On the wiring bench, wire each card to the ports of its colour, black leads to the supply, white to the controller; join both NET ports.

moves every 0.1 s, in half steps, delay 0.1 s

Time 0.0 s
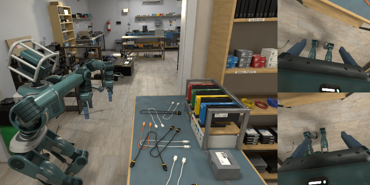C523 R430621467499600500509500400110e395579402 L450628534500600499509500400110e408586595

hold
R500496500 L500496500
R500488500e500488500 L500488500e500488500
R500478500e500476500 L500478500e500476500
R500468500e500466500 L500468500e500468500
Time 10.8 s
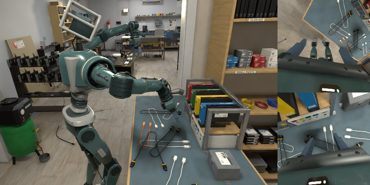C523 R552635466546589497495499400060e484561411 L497568592510599491538487408110e426535630

R541608498500504494500 L504464485486526488500
R535586499500504494500 L506464484486528488500
R528560501 L506464484485526490500
R517530501 L503462484484526491500
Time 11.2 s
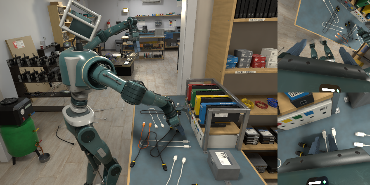C523 R561659466550586495491499400024e495572417 L498560589517596478516475404110e426536631

R508512499 L503460484484524491500
L504460485485522493500
L503464487488518495500e505492491
L503476490493512496500
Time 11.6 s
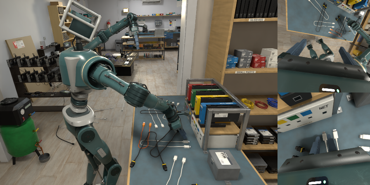C523 R563663466551586495491499400024e497574419 L498551586517591463496463407110e428537630

L501484493496506499500
hold
hold
hold
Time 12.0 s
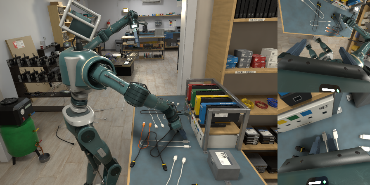C523 R563663466551586495491499400024e497574419 L499547584516589458490459409110e428536629

R503512500
R506526500500500503500
R504536501
R503538500500502503500
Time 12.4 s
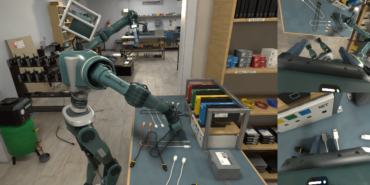C523 R564666466550586495491499400024e498576420 L499547584516590458490459409110e428536629

R500528500
R500514500
R500506500
hold
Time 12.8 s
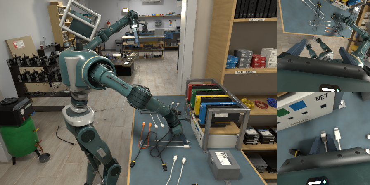C523 R564672466549587494490499400024e499579422 L499547584516590458490459409110e428536629

hold
R500500500500500500476
hold
hold
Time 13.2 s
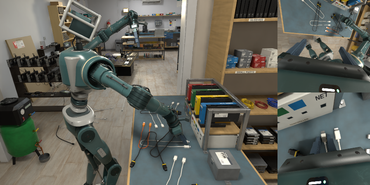C523 R564672466549587494490499400023e499579422 L499547584516590458490459409110e428536629

hold
hold
hold
R500490500
R500474500
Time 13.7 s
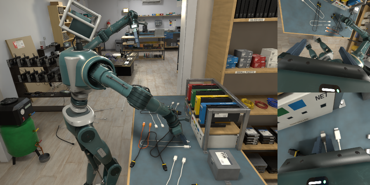C523 R564672466549587494490499400015e499579422 L499547584516590458490459409110e428536629

R500442503500496500500
R507416511501492498500
R524434531501490498500
R539472546501490498500
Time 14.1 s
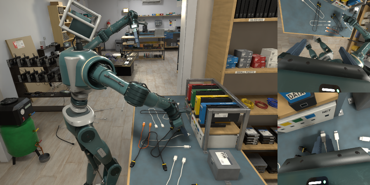C523 R565660467550587496493499400015e497574419 L499547584516590458490459409110e428536629

R540508534
R530530515500498500500
R515526504
R506514502
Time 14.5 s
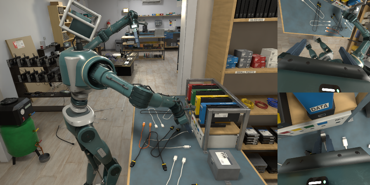C523 R573661474550587499498500400015e501578424 L499547584516590458490459409110e428536629

hold
hold
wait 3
R503500497
R505500494
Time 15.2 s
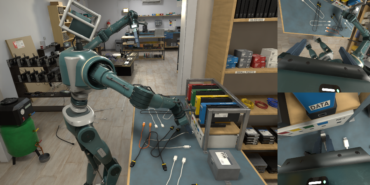C523 R573662474550587499498500400015e502579424 L499547584516590458490459409110e428536629

R507500495
R507502495
R508502494
R508502494
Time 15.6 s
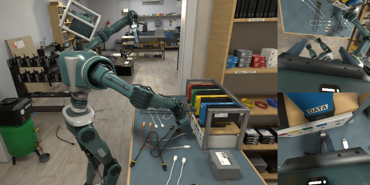C523 R574662473550587499498500400015e502580424 L499547584516590458490459409110e428536629

R508500496500498497500
R510500498
R511500499500500500500
R513500500
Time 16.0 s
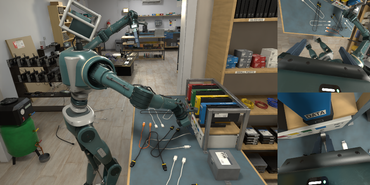C523 R576662472551586499499500400015e502580425 L499547584516590458490459409110e428536629

R511500499
R511498499
R514498499
R518498500
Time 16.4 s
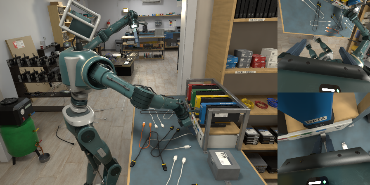C523 R578662472550587499499500400015e503581426 L498547584516590458490459409110e428536629

R520498498
R523500498
R525500498e509496508
Re506494505
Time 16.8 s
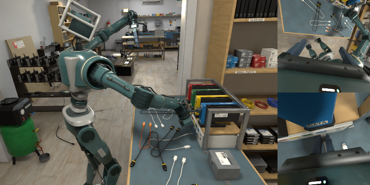C523 R579662472549587499499500400015e503581426 L498547584516590458490459409110e428536629

hold
hold
L504502501500500500500
R513500498
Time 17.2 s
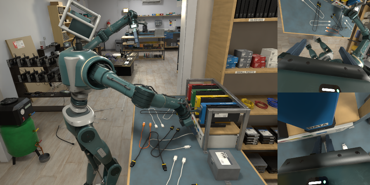C523 R580662472549587499499500400015e504580427 L498547584516590458490459409110e428536629

R504500498
R498500499
hold
hold
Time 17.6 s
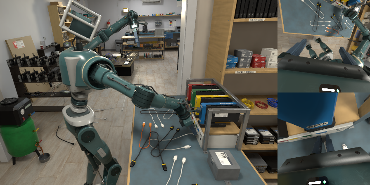C523 R579662472550586499499500400015e504580426 L499547584516590458490459409110e428536629

hold
hold
R498498499
hold
R497498497
hold
hold
R500498500
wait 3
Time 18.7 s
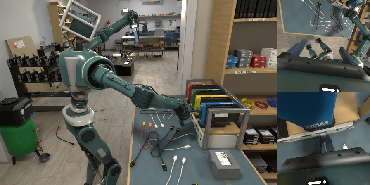C523 R579662472551586499499500400015e503580426 L499547584516590458490459409110e428536629

R498500499500500500510
hold
hold
hold
hold
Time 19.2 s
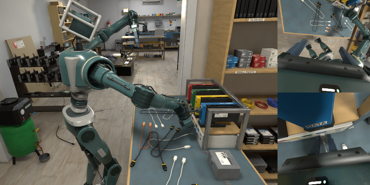C523 R579662472551586499499500400025e503580426 L499547584516589458490459409110e428536629

hold
hold
hold
R502500501
R503500503
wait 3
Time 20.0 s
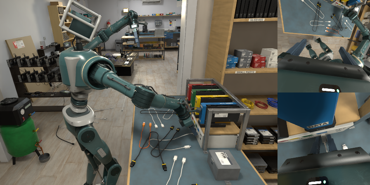C523 R580662472551586499499500400025e504580426 L499547584516589458490459409110e428536629

R490492499
R477480493
R455460482499498502500
R437452470496494505500
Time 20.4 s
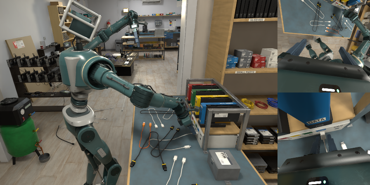C523 R576659471550586499499500400025e502578425 L499547584516589458490459409110e428536629

R435480447494492508500
R445518429494490508500
R464538438495492506500
R478542461499496504500
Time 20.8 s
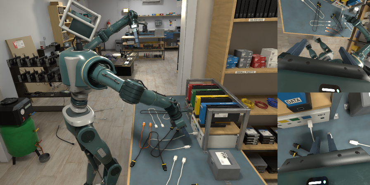C523 R563657459546589499505496400025e492569416 L499547584516589458490459409110e428536629

R488530480
R495514490499500502500
R500504497
hold
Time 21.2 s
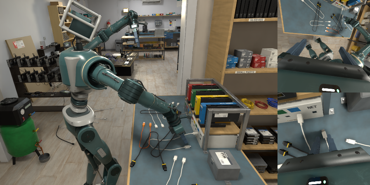C523 R561662455545589499507495400025e491568415 L499547584516589458490459409110e428536629

hold
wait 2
R508512499503494497500
R516524500507488495500
R514536499507486495500
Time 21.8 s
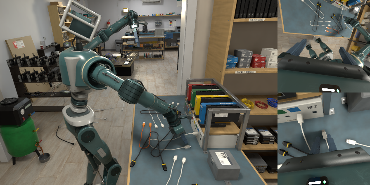C523 R562664455546589500508496400025e492569415 L499547584516589458490459409110e428536629

R507540498507486495500
R503530500
R500518500501498498500
hold
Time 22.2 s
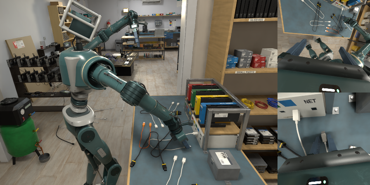C523 R563671455548587509517500401025e494571417 L499547584516590458490459409110e428536629

hold
hold
R500500500500500500475
hold
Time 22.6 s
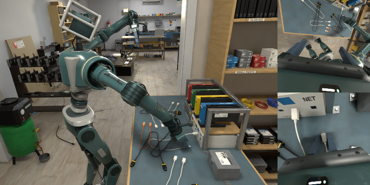C523 R563672455548587509517500401025e494572417 L499547584516589458490459409110e428536629

hold
hold
hold
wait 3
R500490500
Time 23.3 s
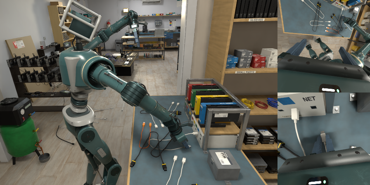C523 R563672455548587509517500402015e494572417 L499547584516589458490459409110e428536629

R500474500
R502440504500506500500
R501412511500510500500
R504402527500514500500
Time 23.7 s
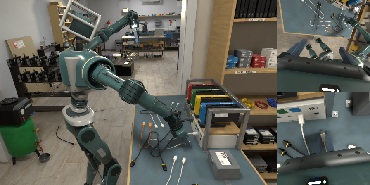C523 R564662455549587507514500401015e492569415 L499547584516590458490459409110e428536629

R508410546500518500500
R515426565498518499500
R523446575500516497500
R531478556501510498500
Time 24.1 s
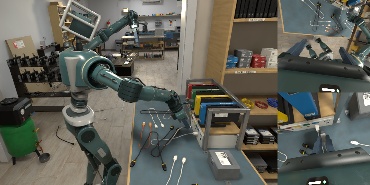C523 R566644467550587501502500400015e491567415 L499547584516590458490459409110e428536629

R535504527500504500500
R526512509500502500500
R513508503
hold
